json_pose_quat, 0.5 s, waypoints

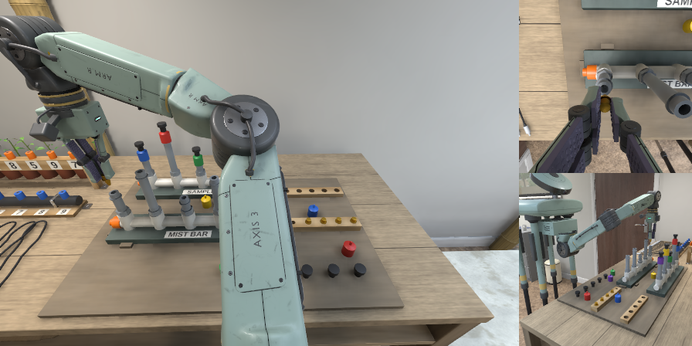R 635 351 216, 0 -1 -100, 2 -100 1, 10. Base. Head 0 35. Camera 244 1 489, 81 0 -58, 0 -100 0
{"arm": {"position": [0.635, 0.351, 0.216], "rotation": [0.004, 1.000, 0.012, -0.001], "gripper": 0.010}, "base": [0.000, 0.000, 0.000], "head": [0.003, 0.618]}

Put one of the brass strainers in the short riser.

{"arm": {"position": [0.636, 0.352, 0.199], "rotation": [0.000, 1.000, 0.012, 0.000], "gripper": 0.008}, "head": [0.004, 0.616]}
